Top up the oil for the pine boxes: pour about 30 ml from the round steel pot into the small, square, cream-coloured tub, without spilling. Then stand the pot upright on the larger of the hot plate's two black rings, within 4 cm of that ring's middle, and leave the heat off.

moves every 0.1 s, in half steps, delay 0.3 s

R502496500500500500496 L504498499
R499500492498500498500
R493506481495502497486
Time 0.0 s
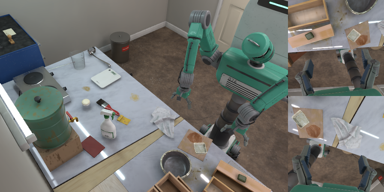C546 R572769492500600500424500565116e587649545 L634755419500600500424500565116e698650445

R481516463493504495500
R470524444490506492488
R464530431488508488500
R458532424485508486488
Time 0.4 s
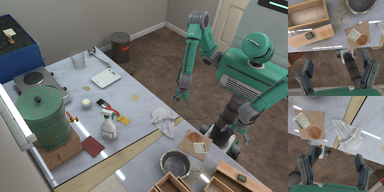C546 R570770489502600498425503566102e585650544 L634755419500600500424500565116e698650445

R458534420483508487500 L502496502
R458534420483510487488
R458534420483510487500
R458534420483508487488
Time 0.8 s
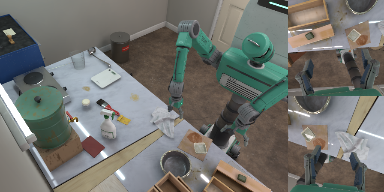C546 R561777473511599489430516569078e572661538 L634755419500600500424500565116e698650445

R458534420481508487500
R458532420481510487489
R462536423484508489500
R471544428486506490500
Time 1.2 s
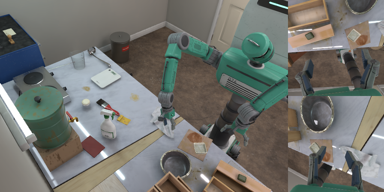C546 R551786456521595477437531571055e560678533 L634755419500600500424500565116e698650445

R487554439489506494500e484590464
R502560455493504497500
R511554472496502499500 L504498501
R513540481
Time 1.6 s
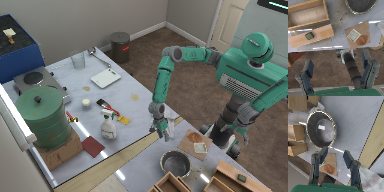C546 R543798438528590465445544571044e552701524 L634755419500600500424500565116e698650445

R510520490
hold
hold
R504496501
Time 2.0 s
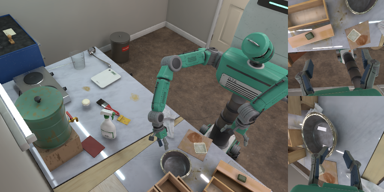C546 R544807434528589464446546570044e552709520 L634755419500600500424500565116e698650445

hold
R506504497
R509516492
R516532485
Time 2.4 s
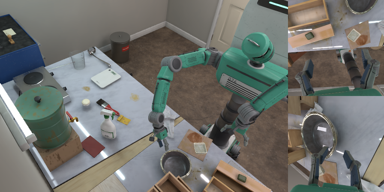C546 R545808433528589463446546570044e552710519 L634755419500600500424500565116e698650445

R521544480
R521544478
R517536483
R514528487
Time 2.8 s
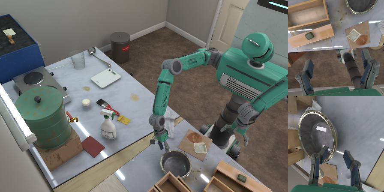C546 R547815430528589464446546570044e554716515 L634755419500600500424500565116e698650445

R513522492
R509512494
R506504499
hold
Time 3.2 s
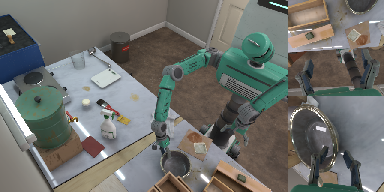C546 R550822427528589464446546570044e556722512 L634755419500600500424500565116e698650445

R502496502500500500460
R502496500500500500460
R502496500500500500460
hold
hold
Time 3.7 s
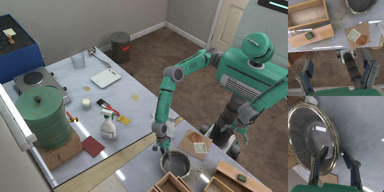C546 R550823427528589464446546570044e556723511 L634755419500600500424500565116e698650445

R502496502500500500469
hold
hold
hold
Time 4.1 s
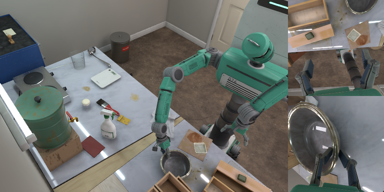C546 R550823427528589464446546570007e556723511 L634755419500600500424500565116e698650445

hold
hold
hold
R502492502
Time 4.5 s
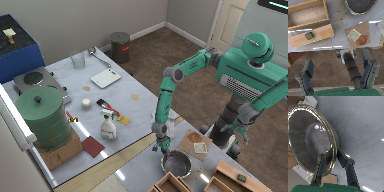C546 R550824427528589464446546571006e557723511 L634755419500600500424500565116e698650445

R504488501
hold
hold
hold
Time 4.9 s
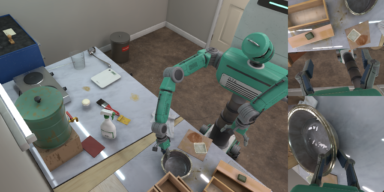C546 R550824427528589464446545571006e557723511 L634755419500600500424500565116e698650445

hold
hold
hold
hold
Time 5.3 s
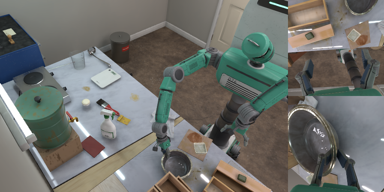C546 R550823427528589465445545571006e557722511 L634755419500600500424500565116e698650445

R502482502
R502472502
R504460501
R505448503
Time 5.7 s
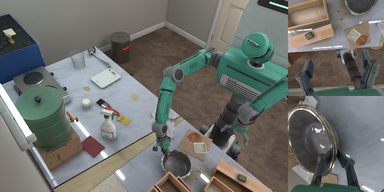C546 R551823427528589465445545571006e557722511 L634755419500600500424500565116e698650445

R502440502
R502446502
R504458501
R502470502
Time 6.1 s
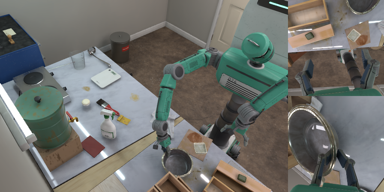C546 R550815427527589465445545571006e556714512 L634755419500600500424500565116e698650445

R502480500
hold
R504492501496500499500
hold
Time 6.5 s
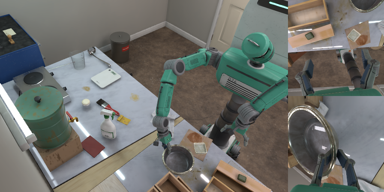C546 R550808427528589465445545571006e557710513 L634755419500600500424500565116e698650445

R504492501495500497500
hold
hold
hold
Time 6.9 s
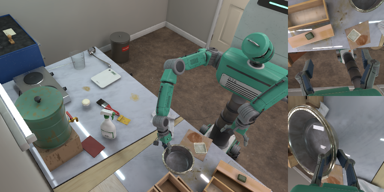C546 R550808427528589464445545570006e556710514 L634755419500600500424500565116e698650445

hold
R504494501
hold
hold
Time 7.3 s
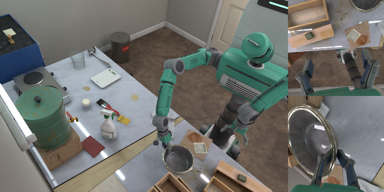C546 R551808427528589464446546570006e556710514 L634755419500600500424500565116e698650445

hold
R507492507 L506506497
R513488514500500500500 L506516491
R516486524502500502500 L509528482
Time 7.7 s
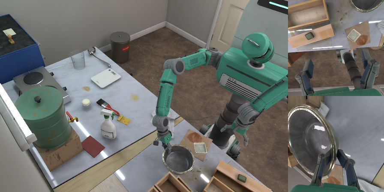C546 R551808427528589464446546570006e556710514 L634755419500600500424500565116e698650445

R522484531502500502500 L512538476
R527482540502502502500 L515550467
R533478547505502503500 L514558463
R539474558507500505500 L515564461
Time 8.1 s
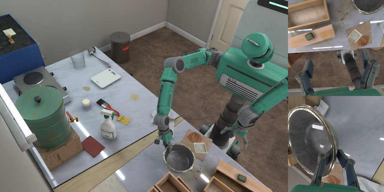C546 R552807430527590465445544571006e556707515 L635759416500600500424500565116e697652443

R544474565509500506500e520442511 L515566459
R547472569509500506500e526440510 L515564461
R549472573509500505500e530442509 L516562463
R547474573509502505500e534444506 L514552465
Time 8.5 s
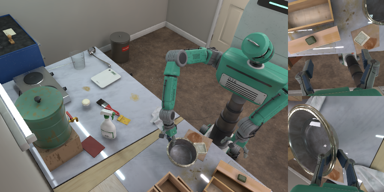C546 R558804440522592469445538574006e559694518 L637772408501600501424500565116e693658435

R547476573511502506500e539448501 L512544474
R547480571512502508500e542454499 L509530480
R545486569511500506500e544462494 L506520487
R541490562509500506500e541472491
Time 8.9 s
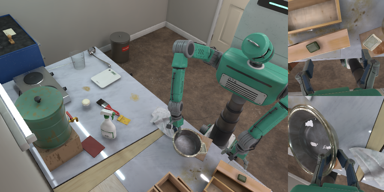C546 R569799457515596477444527578006e570675519 L640787399501600501424500565116e688668425

R536492553507502505500e535480492 L504500499
R528496546507502503500e529488491
R523496537507500503500e519494493
R517496526e511498494
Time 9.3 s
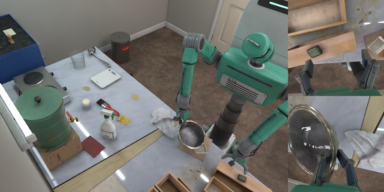C546 R578797472508599486443516581006e582667517 L641792397500600500424500565116e687671423

R513494516500500500500e504500499
R508494511e494502503
Re489504506
Re487506504
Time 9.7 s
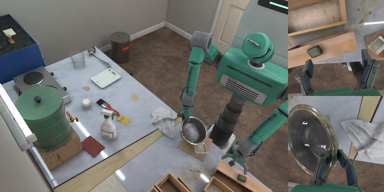C546 R582798478505599491443510581006e587665515 L641792396500600500424500565116e687671423

Re487506504
Re487506504
Re487506506
Re489506506 L503494504
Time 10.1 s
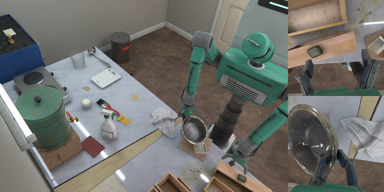C546 R583798479505600491443510582006e588664515 L641792396500600500424500565116e687671423

R500494502e487506506
Re485506505 L503494504
Re485506505
Re487506504
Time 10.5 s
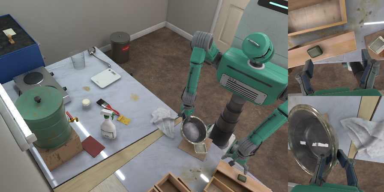C546 R583798479505600491443510582006e588664515 L641791397500600500424500565116e688670424

Re487506506
Re489506506
Re489506504
Re487506504
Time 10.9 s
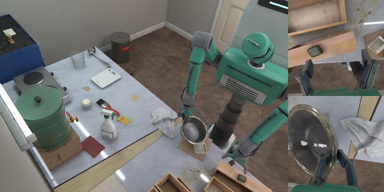C546 R582798479505600492443510582006e588664515 L641791397500600500424500565116e687670423

Re487506504
Re487506506 L502498502
Re487506506
Re487506506
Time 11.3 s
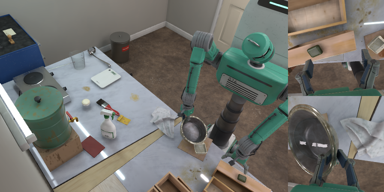C546 R582798479504600492443510582006e588664515 L641791397500600500424500565116e688670424

Re487506504
Re487506504
Re487506506
Re487506506
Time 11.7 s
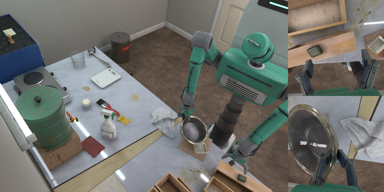C546 R582798479504600491443510582006e588665515 L641791397500600500424500565116e688670424

Re489506504
Re489504504
Re487506504
Re487506506
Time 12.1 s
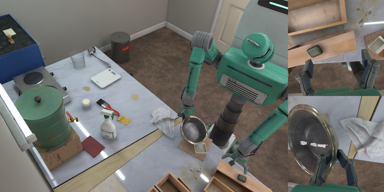C546 R582798479505600492443510582006e588665515 L641791397500600500424500565116e688670424

Re487506506
Re487506506
Re487506504
Re487506504
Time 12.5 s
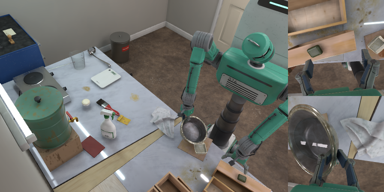C546 R582798479504600492443510582006e588665515 L641791397500600500424500565116e688670424

Re487506504
Re487506506
Re487506506
Re487506506
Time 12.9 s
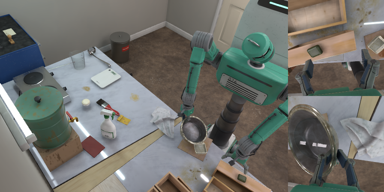C546 R582798479505600491443510582006e588664515 L641791397500600500424500565116e687670423

Re489506504
Re489506504
Re487506504
Re487506504
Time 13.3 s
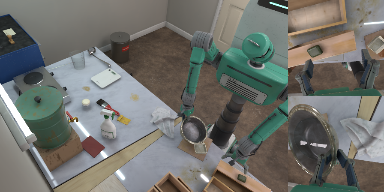C546 R582798479504600491443510582006e588665515 L641791397500600500424500565116e688670424

hold
hold
hold
hold
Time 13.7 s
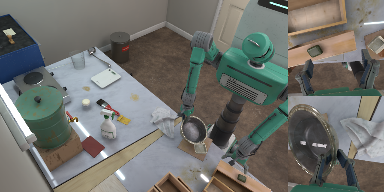C546 R582798479505600491443510582006e588664515 L641791397500600500424500565116e687670423

hold
hold
hold
R502492500498500500500
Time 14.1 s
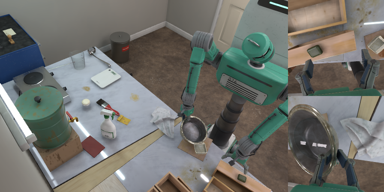C546 R582798479505600491443510582006e588664515 L641791397500600500424500565116e687670423

R504490499500500502500
R504486499502500502500
R506484499505500503500
R506486497505500505500
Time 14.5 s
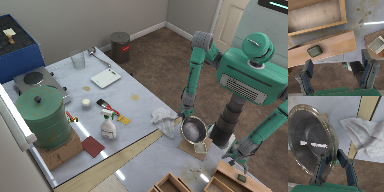C546 R582798479503600492443508582006e590664513 L641791397500600500424500565116e687670423

R506486497507500505500
R506484497507500505500
R506486497505502503500
R506490497502500502500
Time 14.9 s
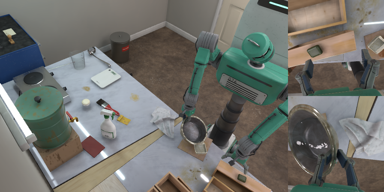C546 R583796479499600498443501582006e598663510 L641791397500600500424500565116e687670424

hold
R502492502498500500500
R500492502
hold
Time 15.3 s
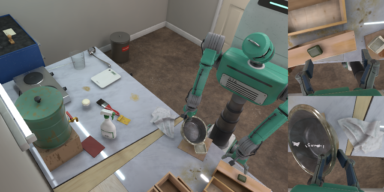C546 R584795478496600503443495582006e603663508 L641791397500600500424500565116e687670423

hold
hold
hold
hold
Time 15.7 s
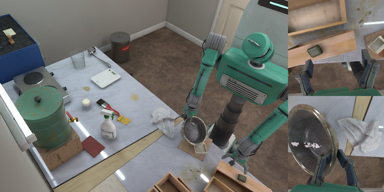C546 R584794478495600503443494582006e603663508 L641791397500600500424500565116e687670423

hold
hold
hold
hold
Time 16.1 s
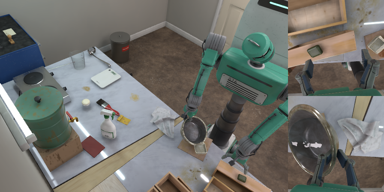C546 R584794478495600503443494582006e603663508 L641791397500600500424500565116e687670423

hold
R502494502500500498500
R502492500
R502492500498500500500
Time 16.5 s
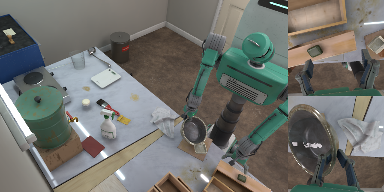C546 R584794478495600503443494582006e603663508 L641791397500600500424500565116e687670423

R502492500498500500500
hold
hold
R502494502
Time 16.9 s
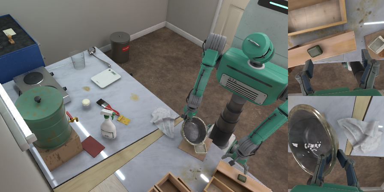C546 R584794477494600505443493582006e604663508 L641791397500600500424500565116e687670423

R502494502498500498500
hold
hold
hold
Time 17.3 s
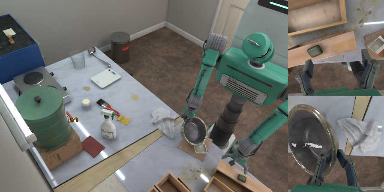C546 R584794477494600505443493582006e605663507 L641791397500600500424500565116e687670423

hold
hold
hold
hold
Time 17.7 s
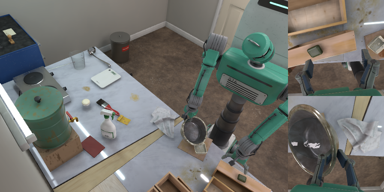C546 R584794477494600505443492582006e605663507 L641791397500600500424500565116e687670423

hold
R502492502
hold
R502492502500500500500
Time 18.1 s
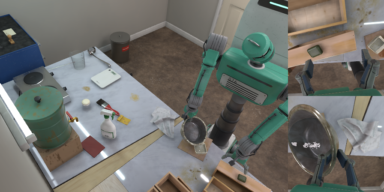C546 R584794477494600505443492582006e605663507 L641791397500600500424500565116e687670423

hold
hold
hold
hold
